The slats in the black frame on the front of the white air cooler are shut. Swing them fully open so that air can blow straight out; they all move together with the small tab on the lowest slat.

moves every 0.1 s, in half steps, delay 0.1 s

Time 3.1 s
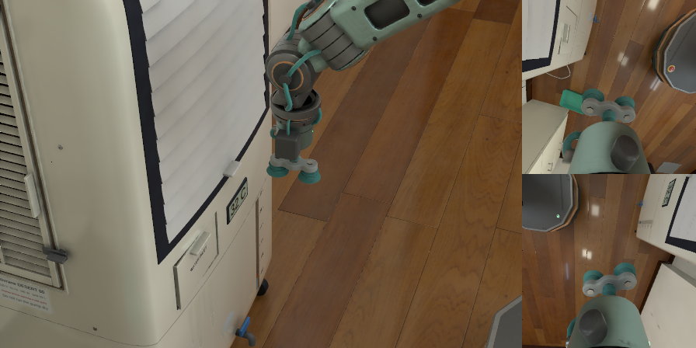C538 R559670605497600497400497500040e628590617 L503692501499600502596501471040e562590475

hold
L499504506500496502500
L498510516502488504500
L495518528503478506500
L492526535505470509500
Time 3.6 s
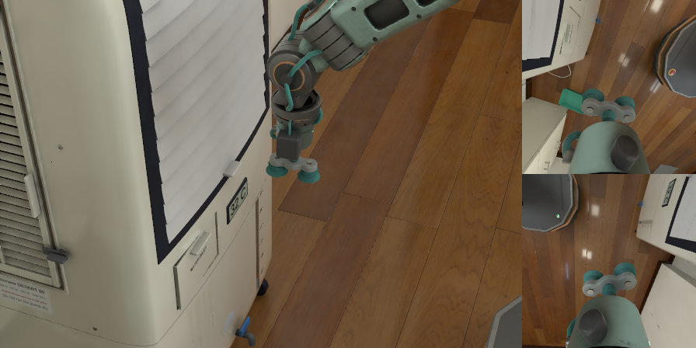C538 R559670605497600497400497500040e628590617 L503693503497600503597503476040e562590475

L492532543507466511500
L491532547509464513500
L493532548511464513500
L493532546513464513500
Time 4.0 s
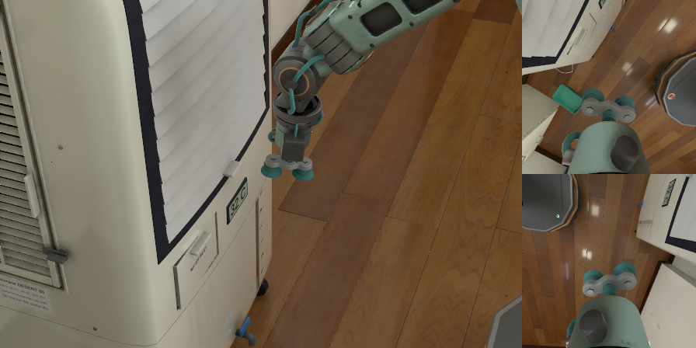C538 R558670605497600497400497500040e628590617 L501700512488599506599512501040e559594478

L493532546515464516500
L491530545515464516500
L493530546517466516500
L491530545518466516500
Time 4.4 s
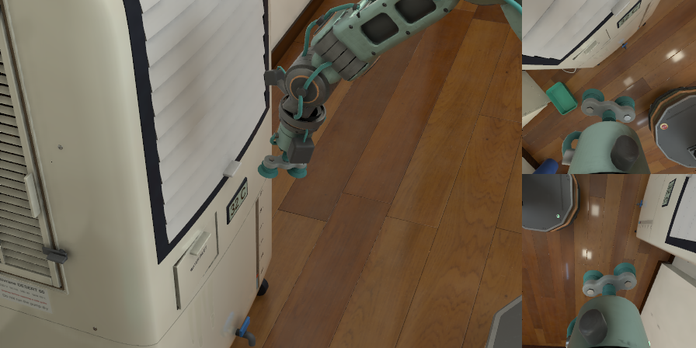C538 R559670605497600497400497500040e628590617 L499706522476596511594520528040e556599482

L494532544518466516500
L494530544518468516500
L494530542520470516500
L492530541522470516500
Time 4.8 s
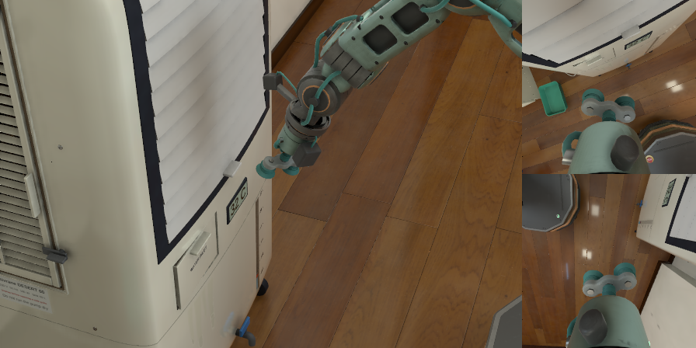C538 R559670605497600497400497500040e628590617 L498713531462591516582525552040e554604486

L494528542524472517500
L494528542524472517500e484540517
L494528540526474517500e474550503
L492530539526474517500e466560495
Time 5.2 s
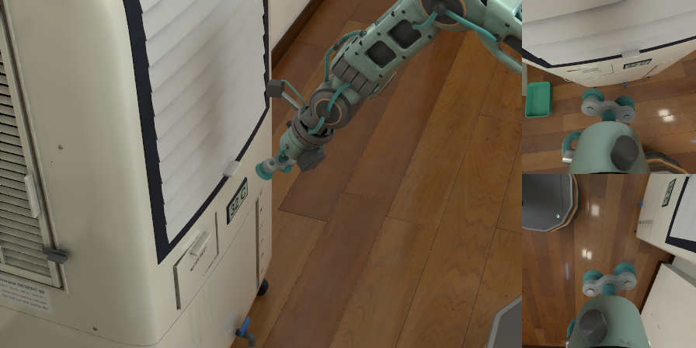C538 R559670605497600497400497500040e628590617 L496719540448583522566522572040e551612490

L494530540528476517500e465566492
L494528538528476519500e467572493
L494526538528478519500e469578491
L494526536528480517500e471582489
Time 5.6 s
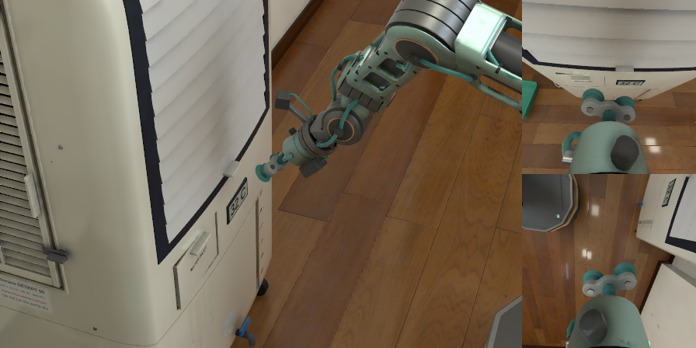C538 R559670605497600497400497500040e628590617 L495725548434570527549514586040e544625489

L495524532527482515500e477578490
L496518524523486512500e485562492
L498512518517492510500e488548495
L499506510509496507500e493530491
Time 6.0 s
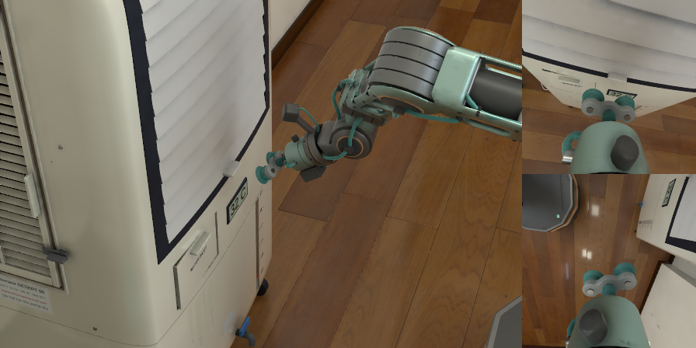C538 R558670605497600497400497500040e628590617 L494729554425559530538502592040e540641487

L498504504e495518493
L500502502502500502500
L500500500502500500500
hold
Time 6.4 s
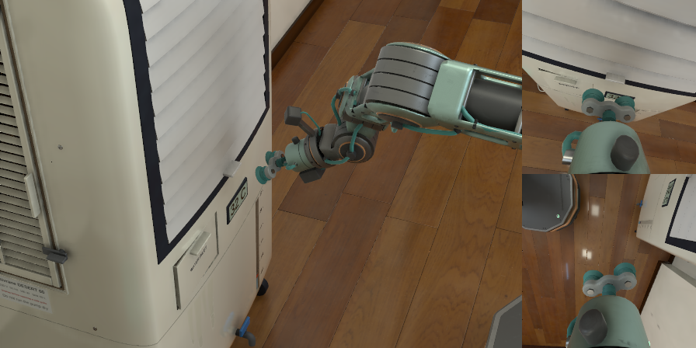C538 R558670605497600497400497500040e628590617 L493730555423556530537500593040e539645486

hold
L498506504500500502500e498514500
L491518507501500506500e497534494
L483532512505500511500e496550500
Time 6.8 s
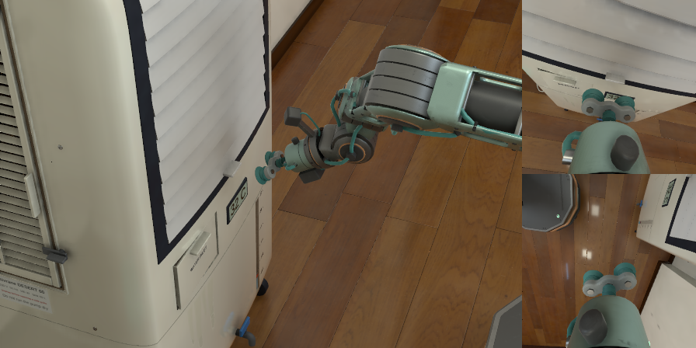C538 R559670605497600497400497500040e628590617 L493731555422555530537500593040e538646486

L474542516507500515500e503560506
L474546517506502517500e505566507
L474544517506502519500e507566507
L474536516508502519500e511560511
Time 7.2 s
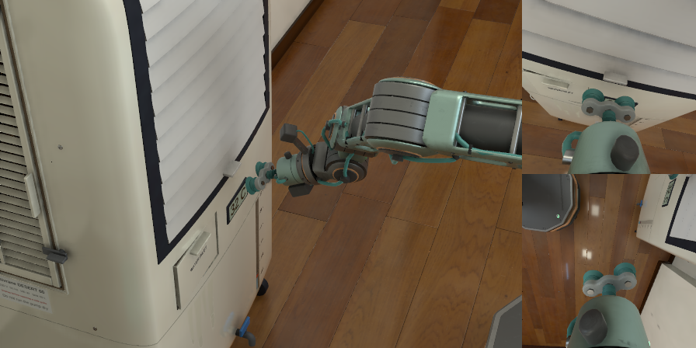C538 R558670605497600497400497500040e628590617 L488740559417546533537500593040e539658486

L474530516506500517500e513552511
L477520514505500513500e513540513
L478512514503502508500e511526511
L479504510e507516509
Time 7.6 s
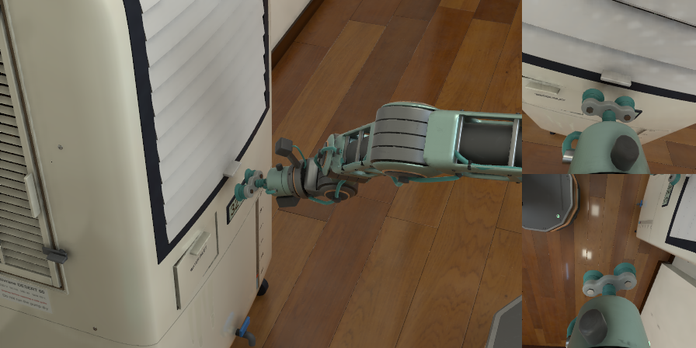C538 R558670605497600497400497500040e628590617 L482745562413535534537500593040e541669489

L481498508502500502500e507506511
L487490507e503496506
L494486503
L496484500
